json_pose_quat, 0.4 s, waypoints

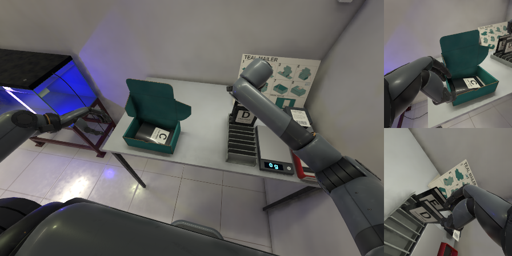R 675 -128 1015, 1 -35 -94, 100 6 -1, 30, tips 17 24 124, 26 70 125, 6 70 125, -15 70 121. L 395 442 1003, 18 -49 -85, -98 -5 -18, 40, tips 17 -19 123, 26 -75 125, 6 -75 124, -15 -75 121. Base. Camera 123 17 1464, 59 14 -79, 23 -97 0
{"right": {"position": [0.675, -0.128, 1.015], "rotation": [0.126, 0.675, 0.716, -0.125], "gripper": 0.030, "thumb": [0.017, 0.024, 0.124], "index": [0.026, 0.070, 0.125], "middle": [0.006, 0.070, 0.125], "ring": [-0.015, 0.070, 0.121]}, "left": {"position": [0.395, 0.442, 1.003], "rotation": [0.113, 0.682, -0.680, 0.245], "gripper": 0.040, "thumb": [0.017, -0.019, 0.123], "index": [0.026, -0.075, 0.125], "middle": [0.006, -0.075, 0.124], "ring": [-0.015, -0.075, 0.121]}, "base": [0.000, 0.000, 0.000]}

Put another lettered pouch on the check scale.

{"right": {"position": [0.676, -0.128, 0.979], "gripper": 0.016, "thumb": [0.017, 0.033, 0.123], "index": [0.025, 0.062, 0.124], "middle": [0.006, 0.064, 0.124], "ring": [-0.014, 0.063, 0.121]}, "left": {"thumb": [0.017, -0.018, 0.123], "index": [0.026, -0.074, 0.125]}}
